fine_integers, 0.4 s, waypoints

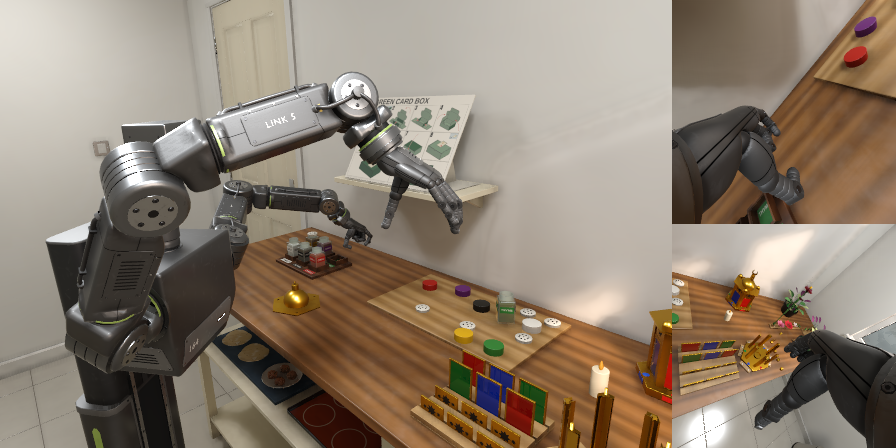R 568 -107 1299, 0 0 -100, 100 0 0, 81, tips 13 -10 103, 18 89 104, 3 90 105, -11 90 102, -24 88 86. L 321 675 970, 0 0 -100, -79 -62 0, 32, tips 13 -9 91, 13 -70 92, 5 -36 62, -8 -33 55, -18 -33 50. Base. Camera 597 -741 1491, -23 93 -29, 97 22 -5
56753,-10691,129927,22229,22192,-38,8060,1253,-1035,10329,1775,8898,10428,330,8962,10528,-1055,8990,10218,-2367,8784,8576,32144,67452,97008,28265,-13704,-69,3190,1300,-875,9139,1278,-7010,9189,477,-3641,6244,-810,-3329,5520,-1814,-3305,4998,0,0,0

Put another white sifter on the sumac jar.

56754,-10688,129907,22224,22189,-57,8060,1252,-1034,10329,1776,8898,10428,329,8961,10529,-1056,8989,10218,-2367,8783,8577,44311,56436,95083,25848,-17809,19,3217,1292,-857,9134,1279,-7025,9192,475,-3642,6255,-810,-3329,5527,-1801,-3314,5000,10,1,-4
